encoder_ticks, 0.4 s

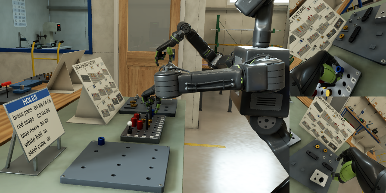R joints 52 73 -13 110 79 -96 19, 432 -404 223, 0 0 -100, 100 9 0, 28, tips 15 17 124, 15 76 125, 6 44 75, -10 40 66, -21 39 60. L joints 83 8 -90 99 49 -75 68, 452 -115 33, 0 0 -100, -88 47 0, 9, tips 15 -29 124, 15 -63 125, 7 -45 62, -10 -42 56, -22 -41 51. Torso joints 408. Base. Camera 296 1172 399, 14 -96 -22, -99 -15 2
2639,2884,1900,3298,2942,953,2267,28,15,17,124,15,76,125,6,44,75,-10,40,66,-21,39,60,2993,2135,1026,3180,2607,1194,2825,9,15,-29,124,15,-63,125,7,-45,62,-10,-42,56,-22,-41,51,408,0,0,2048

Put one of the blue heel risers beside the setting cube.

2639,2883,1900,3298,2941,953,2267,29,15,17,125,15,76,125,6,44,75,-10,40,65,-21,39,60,2981,2134,1018,3177,2592,1198,2832,0,16,-46,118,18,-46,119,7,-45,62,-10,-42,56,-21,-41,52,408,0,0,2048
